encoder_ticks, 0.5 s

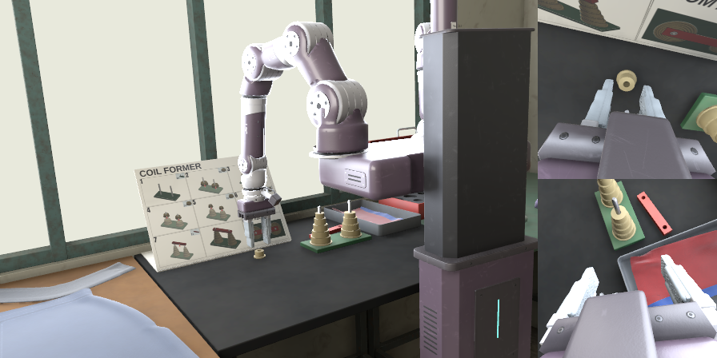R joints 26 51 5 128 -107 -42 -3, 339 -164 149, 6 68 -73, 99 -11 -2, 93. L joints 16 31 56 84 2 9 -13, 367 273 48, 0 -1 -100, 8 -100 1, 41. Torso joints 781. Base. Camera -832 747 460, 90 -39 -18, -41 -91 -7
2340,2623,2106,3503,836,1574,2009,93,2226,2397,2687,3009,2076,2147,1896,41,781,0,0,2048

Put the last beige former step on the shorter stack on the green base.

2340,2631,2096,3508,837,1575,2007,93,2226,2451,2723,2938,2068,2123,1904,41,781,0,0,2048
